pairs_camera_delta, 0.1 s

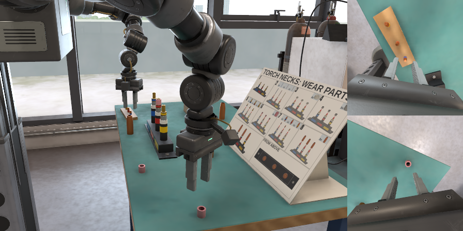R 56 146 644, -1 95 31, -65 23 -72, 42. L -193 -44 1271, 0 95 31, 95 10 -30, 36. Base. Camera 414, 1 -95 -31

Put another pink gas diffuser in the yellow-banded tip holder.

R: position x=+6 y=+29 z=-16 rotation rx=-0.1 ry=+0.1 rz=-0.2 | L: position x=+0 y=+0 z=+0 | base forward=+0 left=+0 turn_left=+0.0
